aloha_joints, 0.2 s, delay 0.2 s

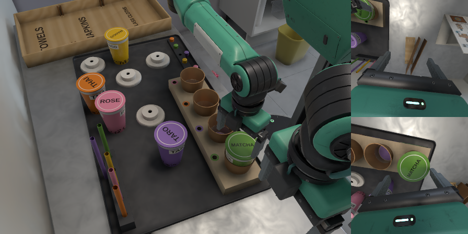R joints 83 -9 -90 84 -98 90 -106, 463 207 907, 1 0 -100, -34 94 0, 106. L joints 101 69 -83 99 97 -106 31, 547 453 1096, 0 -1 -100, 1 100 -1, 99. Torso joints 610. Camera 764 569 1516, -22 -61 -76, -94 35 -1
[1.765, 1.203, -1.456, 1.723, 1.691, -1.850, 0.533, 0.90, 1.442, -0.159, -1.576, 1.469, -1.708, 1.566, -1.857, 0.96, 0.610]

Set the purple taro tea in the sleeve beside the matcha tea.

[1.765, 1.204, -1.456, 1.723, 1.691, -1.850, 0.533, 0.90, 1.482, -0.052, -1.546, 1.398, -1.671, 1.579, -2.036, 0.96, 0.610]
